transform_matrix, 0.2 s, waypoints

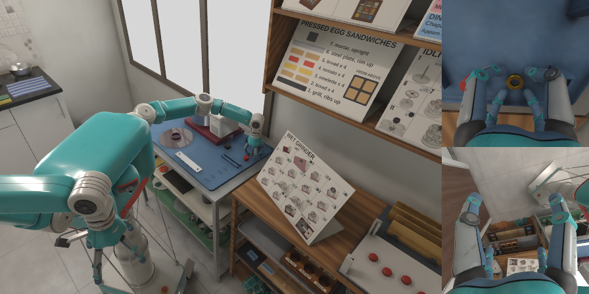R 314 -367 395, 0 0 -100, 0 100 0, 126, tips 0 -73 123, 72 0 123, 0 72 123, -72 0 123. L 522 551 16, 0 0 -100, -29 96 0, 46, tips 0 30 123, 29 0 123, 0 -30 123, -30 0 123. Base. Camera 667 -666 1035, -21 75 -63, 96 27 0
right matrix: -1.000 -0.002 -0.002 0.314 -0.002 1.000 0.000 -0.367 0.002 0.000 -1.000 0.395; gripper: 0.126; thumb: 0.000 -0.073 0.123; index: 0.072 0.000 0.123; middle: 0.000 0.072 0.123; ring: -0.072 0.000 0.123
left matrix: -0.956 -0.294 0.001 0.522 -0.294 0.956 -0.001 0.551 0.000 -0.001 -1.000 0.016; gripper: 0.046; thumb: 0.000 0.030 0.123; index: 0.029 0.000 0.123; middle: 0.000 -0.030 0.123; ring: -0.030 0.000 0.123
base: 0.000 0.000 0.000

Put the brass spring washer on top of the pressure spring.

right matrix: -1.000 -0.002 -0.002 0.315 -0.002 1.000 0.000 -0.366 0.002 0.000 -1.000 0.396
left matrix: -0.956 -0.294 0.001 0.521 -0.294 0.956 -0.002 0.550 0.000 -0.003 -1.000 0.014; gripper: 0.037; thumb: 0.000 0.025 0.123; index: 0.024 0.000 0.123; middle: 0.000 -0.025 0.123; ring: -0.025 0.000 0.123
